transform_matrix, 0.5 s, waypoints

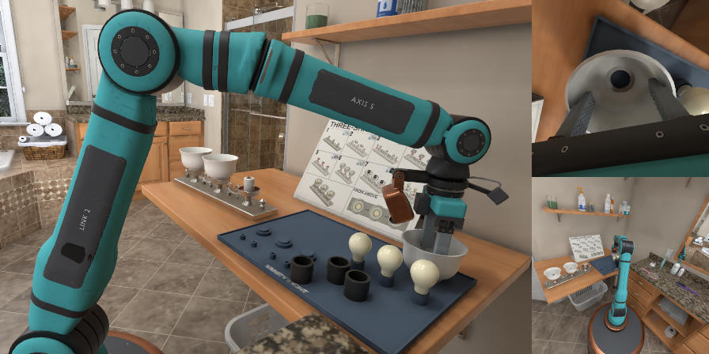R 779 -163 864, 0 0 -100, -47 -88 0, 74. Base. Camera 299 -630 1156, 26 93 -26, 96 -26 5
matrix: 0.884 -0.468 -0.005 0.779 -0.468 -0.884 0.003 -0.163 -0.006 0.000 -1.000 0.864; gripper: 0.074
base: 0.000 0.000 0.000

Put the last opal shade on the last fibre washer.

matrix: 0.884 -0.468 -0.004 0.772 -0.468 -0.884 0.002 -0.153 -0.005 0.000 -1.000 0.891; gripper: 0.078
